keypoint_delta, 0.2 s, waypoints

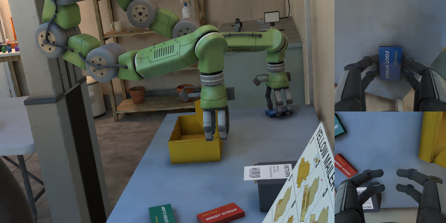R 75 469 1183, 0 100 0, 20 0 98, 24, tips 18 -20 131, 18 20 130, -18 20 131, -18 -20 130. L 332 578 1648, 0 100 0, -20 0 98, 42, tips 18 29 146, 18 -30 146, -18 -29 146, -18 29 146. Base. Camera 594, -4 30 95, 99 13 0

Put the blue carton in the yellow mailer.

R500500500501500504499500495t500500500i500498500m500500500r500500501 L437448500503501485497501515t500484495i500524492m500524492r500477493 B500500500
